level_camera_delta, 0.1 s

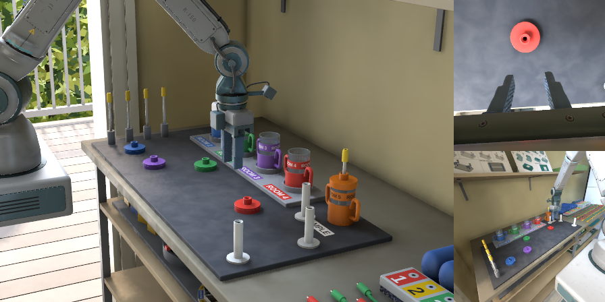R 14 517 1444, 1 100 0, 45 0 -89, 40. Base. Camera 656, 0 33 95, 100 0 0

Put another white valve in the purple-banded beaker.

R504502442499500501500 B500500500
